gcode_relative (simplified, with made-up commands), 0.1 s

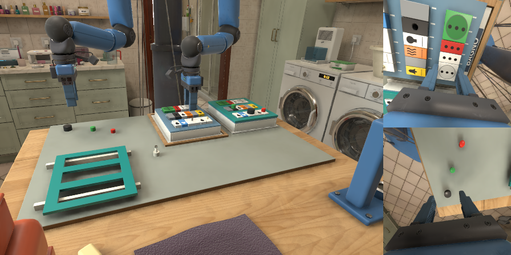R 325 -353 123, 0 0 -100, 98 20 0, 58. L 262 62 68, 1 0 -100, -98 -21 -1, 43. Base. Camera 1164 -69 386, -90 14 -41, 14 99 2

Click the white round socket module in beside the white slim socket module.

T2 G91 G1 X0.0 Y0.0 Z0.0 A0.0 B0.0 C0.0 S57.7
